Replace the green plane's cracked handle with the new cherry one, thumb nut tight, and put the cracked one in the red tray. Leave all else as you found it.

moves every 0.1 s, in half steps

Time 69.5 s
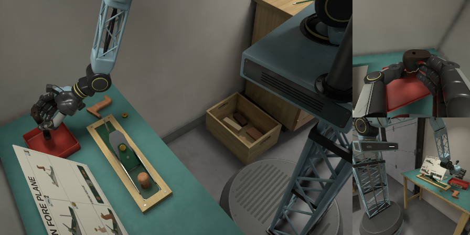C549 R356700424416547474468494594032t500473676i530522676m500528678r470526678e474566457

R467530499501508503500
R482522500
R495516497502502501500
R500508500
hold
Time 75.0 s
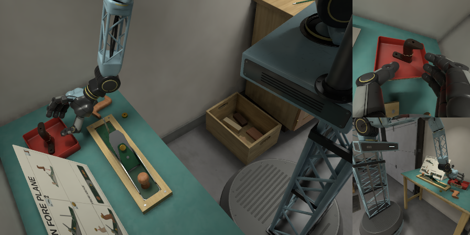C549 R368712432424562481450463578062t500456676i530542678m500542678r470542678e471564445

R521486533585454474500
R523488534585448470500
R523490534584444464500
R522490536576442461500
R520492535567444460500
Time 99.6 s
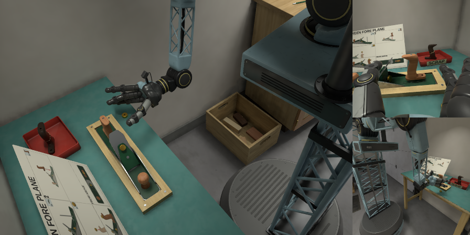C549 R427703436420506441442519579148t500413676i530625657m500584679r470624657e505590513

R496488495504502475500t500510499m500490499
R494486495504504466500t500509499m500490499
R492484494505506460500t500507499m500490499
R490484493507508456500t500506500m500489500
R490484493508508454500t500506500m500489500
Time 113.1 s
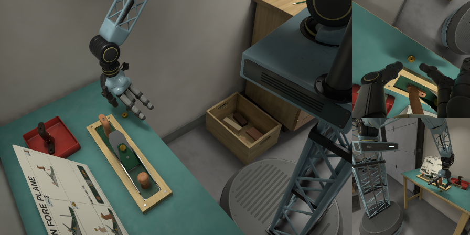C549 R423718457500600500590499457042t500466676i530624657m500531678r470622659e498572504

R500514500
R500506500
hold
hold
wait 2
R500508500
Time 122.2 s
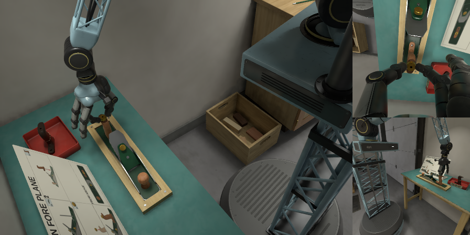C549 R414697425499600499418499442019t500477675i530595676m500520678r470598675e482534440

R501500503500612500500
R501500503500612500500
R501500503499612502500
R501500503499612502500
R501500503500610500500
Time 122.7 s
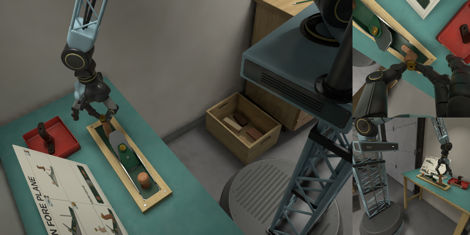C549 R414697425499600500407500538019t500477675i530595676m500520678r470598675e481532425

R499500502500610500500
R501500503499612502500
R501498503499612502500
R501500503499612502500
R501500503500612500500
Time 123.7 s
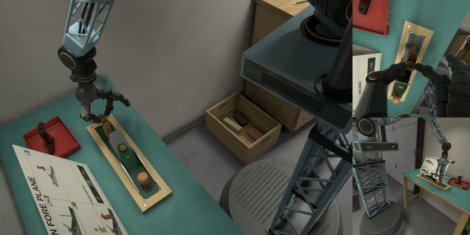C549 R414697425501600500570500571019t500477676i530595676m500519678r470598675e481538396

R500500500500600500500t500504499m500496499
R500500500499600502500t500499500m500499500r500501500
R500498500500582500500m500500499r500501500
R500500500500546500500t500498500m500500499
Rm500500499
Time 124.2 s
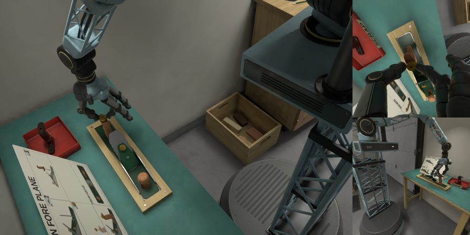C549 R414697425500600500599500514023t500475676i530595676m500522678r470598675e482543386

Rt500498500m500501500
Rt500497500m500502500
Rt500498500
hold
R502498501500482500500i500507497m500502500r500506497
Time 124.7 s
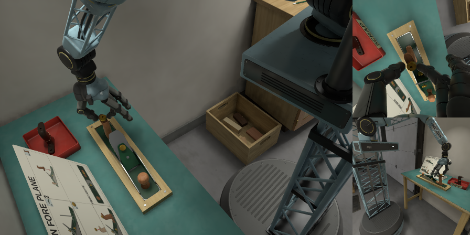C549 R414697425500600500599500515028t500473676i530595676m500524678r470598675e482543386

R502498501502446501500i500518490r500514491e501488516
R502498501503414499500i500520489r500515491
R503500499501398498500i500518488r500514491
R501500503501394498500i500514489r500513490
R501500503500394500500i500510492r500507494
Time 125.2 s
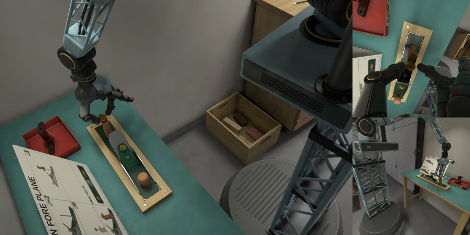C549 R414697425500600501558499581029t500473676i530619661m500525678r470617664e482539395

R500500500500396500500r500505496
R500498500500394500500i500503497r500505496
R499500502501392498500
R501500503501390498500i500500499r500505496
R499500502501388498500i500505496r500504497
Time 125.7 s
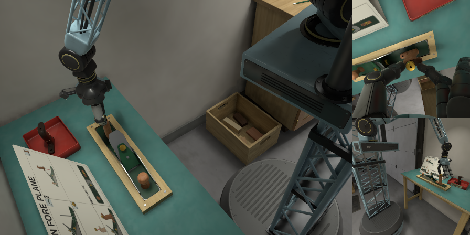C549 R414697425500600501466499594029t500473676i530620661m500525678r470622659e481534409

R500500500501386498500i500505496
R502500501501384498500
R502500501501386498500
R502500501500386500500
R500500500498386499500e501500559
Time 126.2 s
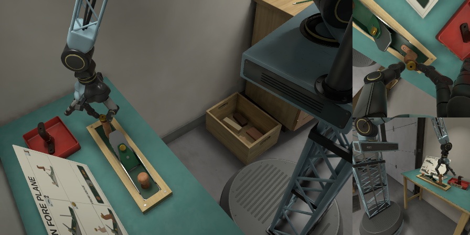C549 R414697425499600500402499519029t500473676i530625657m500525678r470625657e481533424

R502500501501384498500
R502502501501384498500
R501502498501386498500
R500500500501386498500
R501498498501386498500
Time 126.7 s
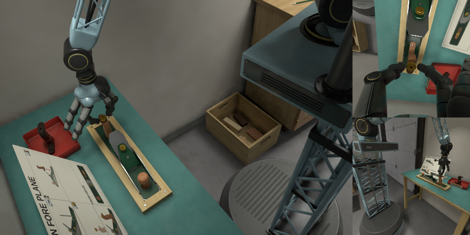C549 R414697425500600500433500426029t500473676i530625657m500525678r470625657e482534438

R500498500500386500500
R500500500500390500500
R500500500500392500500
R499500497501394498500
R500500500501396498500
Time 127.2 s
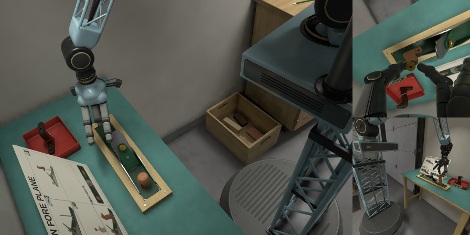C549 R414697424501600500525500403029t500473676i530625657m500525678r470625657e483538453

R500500500500398500500
R502500501500400500500
R500500500502400501500
R500500500502400501500
R503502499501400498500e508536558
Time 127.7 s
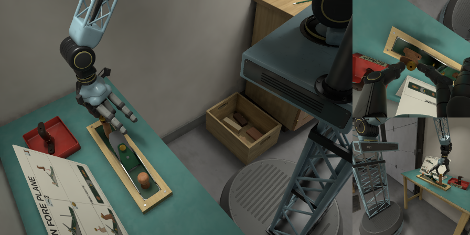C549 R414697424500600500591500459029t500473676i530625657m500525678r470625657e484544465

R503500499501400498500e513562588
R502502501500402500500t500503500m500497500e520590609
R501502503500404500500t500505500m500495500e525606609
R499500502500410500500e524610593
R500500500500442500500t500501500m500495500e517574558
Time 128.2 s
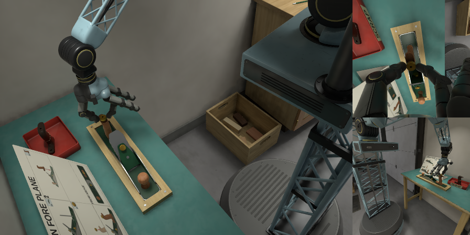C549 R414696425501600500591499541022t500476676i530625657m500522678r470625657e489565489

R500500500t500502499m500498499r500499501
Rt500504498i500497502m500494497r500496504
Rt500508497i500493506m500490496r500493506
Ri500493506r500493506
Ri500492506m500490497r500492506
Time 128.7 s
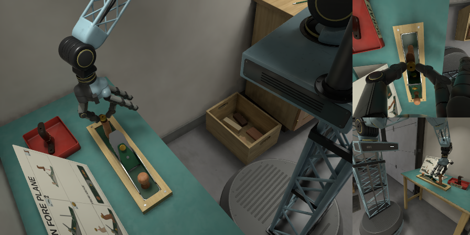C549 R414697425501600500590500544020t500477675i530619662m500520677r470618662e490569492

R501500498500508500500i500492506r500492506
R501500498500540500500i500492506r500492506e489454465
R501500498500574500500i500492505m500490497r500492505e479408426
R501498498500594500500i500492505r500492505e476386398
R501498498499600502500i500492505r500492505e477394383
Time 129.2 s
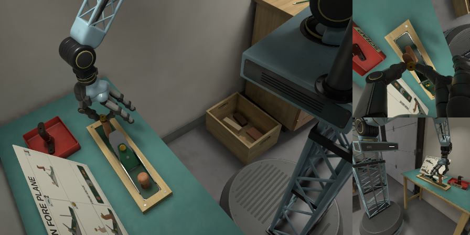C549 R414697425501600500600499493019t500477675i530606670m500520677r470607670e486555480

R500498500499600502500i500492505r500492505e481414387
R500496500500600500500
R500498500498600499500e491466439
R499498502497602501500
R500498500499604502500
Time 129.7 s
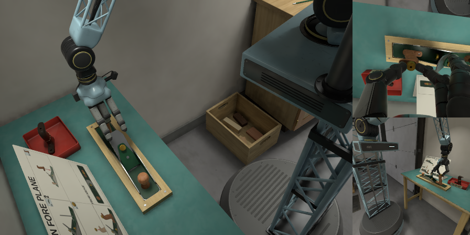C549 R414697425500600499556500417019t500477675i530600675m500520677r470600675e483540459

R500498500500604500500
R500500500498604499500
R502498501498606499500
R502498501500608500500
R502500501500610500500
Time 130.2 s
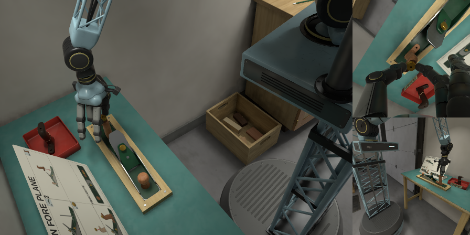C549 R414697425500600499474499403019t500477675i530600675m500520678r470600675e482536446

R502498501499612502500
R501498503499614502500
R501498503500614500500
R501498503498616499500
R501498503499616502500
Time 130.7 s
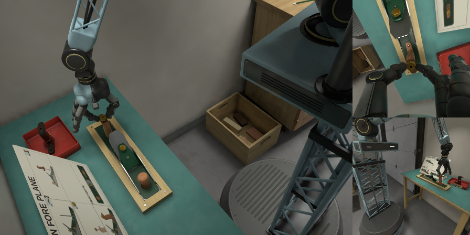C549 R414697425500600500404500471019t500477675i530600675m500520678r470600675e481533431

R501498503499616502500
R502498501500614500500
R499498502500614500500
R499496502499614502500
R502496501499614502500
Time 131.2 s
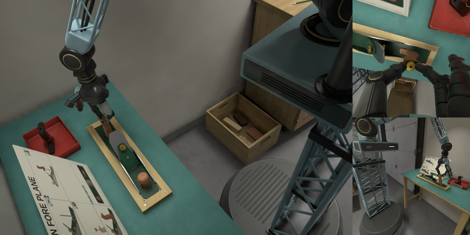C549 R414697425500600500433500574019t500476675i530600675m500519678r470600675e481533416

R502498501499616502500
R500498500500614500500
R500496500500612500500
R500496500499608502500
R500496500499606502500
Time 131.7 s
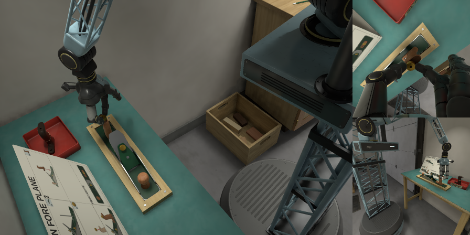C549 R414697425500600500526500597019t500476675i530600675m500519678r470600675e481537401

R500496500499604502500
R500496500500604500500
R501498498500602500500t500506498m500492497
R501498498500600500500t500502500m500497499e505526442
R501498498500598500500t500499500m500500499
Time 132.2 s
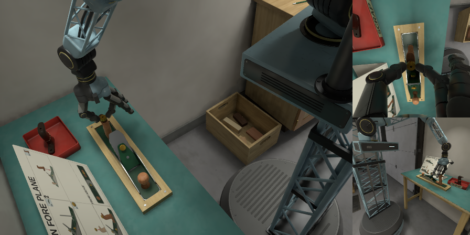C549 R414697425500600500592500538021t500477676i530600675m500521678r470600675e482542388

R501498498502574501500m500501500
R500498500502536501500t500498500
R502500501500510500500
Rt500497500m500502500
Rt500498500
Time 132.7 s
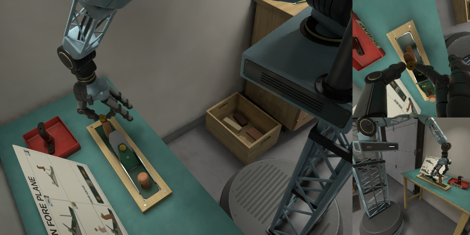C549 R414697425501600500599500514025t500474676i530600675m500523678r470600675e482545383

hold
Ri500510494m500502500r500510494
R501500503500474500500i500514491r500517489
R501500503500436500500t500499500i500515490r500518488
R501500503500408500500i500514490r500516488
R499498502500400500500i500512490r500510492
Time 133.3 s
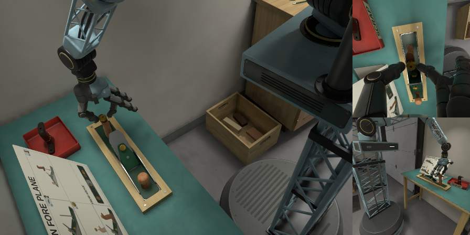C549 R414697425500600500587500549029t500473676i530615665m500525678r470618663e482542388

R500500500501398498500i500509492r500506494
R499498502501398498500i500506495r500503497e498482544
R501500503500396500500r500502498
R501500503500394500500r500505496
R499498502500392500500
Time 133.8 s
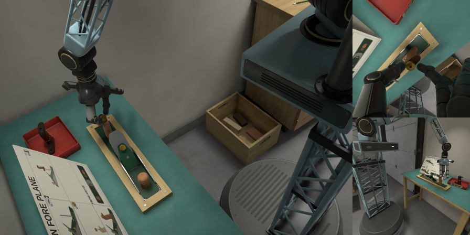C549 R414697425500600500513500599029t500472676i530625657m500525678r470622660e481537401

R500498500501390498500r500503497
R500500500501388498500
R500500500500386500500
R499498502500384500500
R502500501501384498500
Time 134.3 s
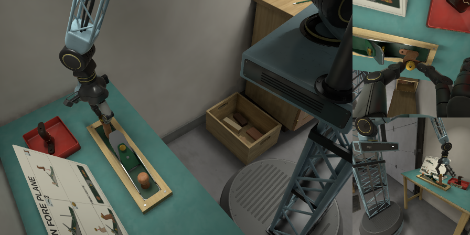C549 R414697425500600500430499571029t500472676i530625657m500525678r470625657e481533416

R503500499501386498500
R501502498501386498500
R502500501500386500500
R502500501500386500500
R500500500501386498500
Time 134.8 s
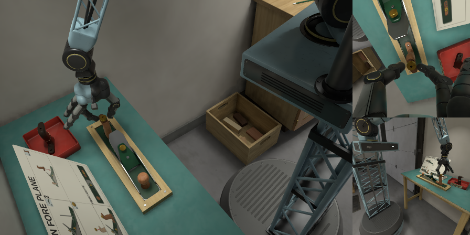C549 R414697425499600500406499467029t500472676i530625657m500525678r470625657e482533432

R501500498501384498500e501508555
R501500498501384498500
R500498500501388498500
R500500500500390500500
R500500500500390500500
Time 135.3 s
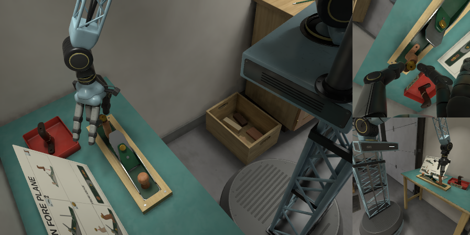C549 R414697425500600500479500402029t500472676i530625657m500525678r470625657e482535446

R501500498501390498500
R500500500501392498500
R500500500500394500500
R502500501500396500500
R502500501502398501500
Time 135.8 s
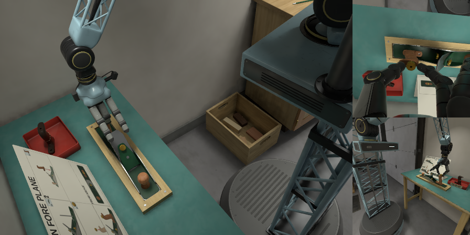C549 R414697425500600500561499421029t500472676i530625657m500525678r470625657e483541460

R500500500502400501500
R500500500500400500500
R502500501501400498500t500501500m500499500e511548571
R502500501501400498500t500504500m500495500e519576599
R502502501500402500500t500505500e521604612
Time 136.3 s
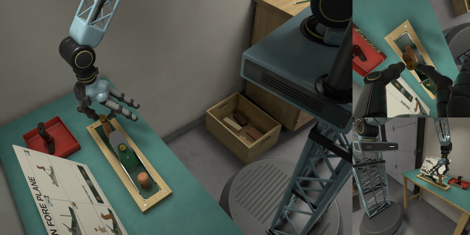C549 R414696425501600500600499509028t500473676i530625657m500524678r470625657e486552476

R499500502500420500500t500505500m500495500e522592592
R500500500500456500500t500505500m500496500
Rt500502499m500496498r500499501
Rt500504498i500497503m500492497r500494505
Rt500506497i500492507m500488495r500493506
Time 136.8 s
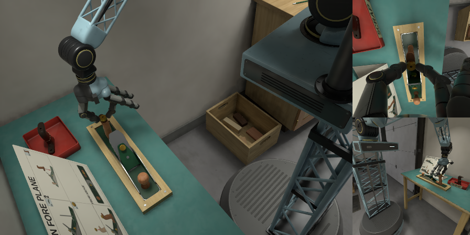C549 R414696425501600500590499544021t500476676i530624657m500520678r470624658e489563488

Ri500492507r500493506
R500500500500502500500t500507498i500491507m500488496r500492506e501504503
R501500498500520500500i500491507r500492506e497480485
R501500498499558502500i500492506r500492506e486436444
R501498498499588502500i500493505r500492505e479402404
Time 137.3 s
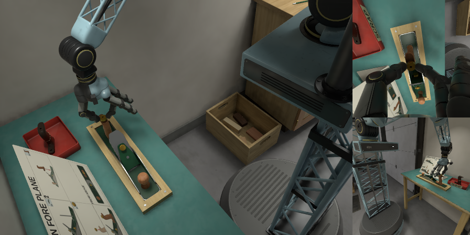C549 R414697425500600500596500528019t500477675i530612668m500519678r470612667e487558484

R501498498500600500500i500496502r500492505e478402385
R500498500498600499500i500498501r500492505e484430404
R498498499500600500500m500490497r500492505
R500498500500600500500i500495503
R500498500499600502500
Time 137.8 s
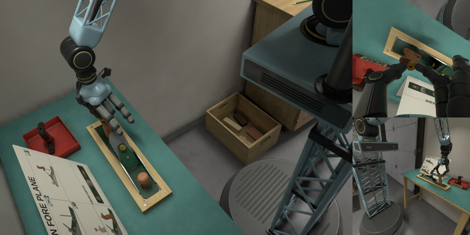C549 R414697425500600500582500443019t500477676i530607671m500519678r470601674e484542462

R500500500499602502500
R500498500498604499500
R500500500498606499500
R499500502500606500500
R501498503499606502500
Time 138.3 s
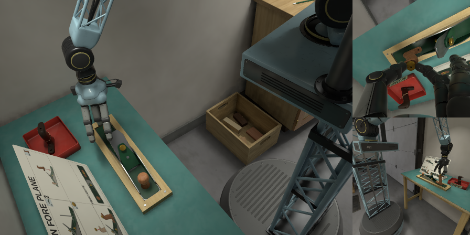C549 R414697425500600500503500400019t500477676i530602673m500519678r470599675e482537449

R501500503499608502500
R501500503497612501500
R501498503498614499500
R501498503500614500500
R501500503500614500500
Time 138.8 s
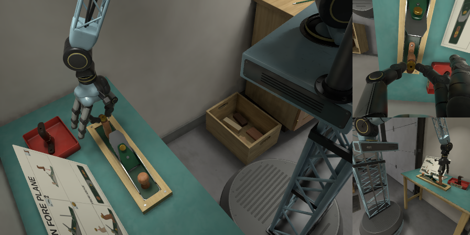C549 R414697425500600499418499443019t500477676i530602673m500520678r470599675e482533435

R501498503500616500500
R501498503499616502500
R501498503499614502500
R502498501499614502500
R502498501500616500500
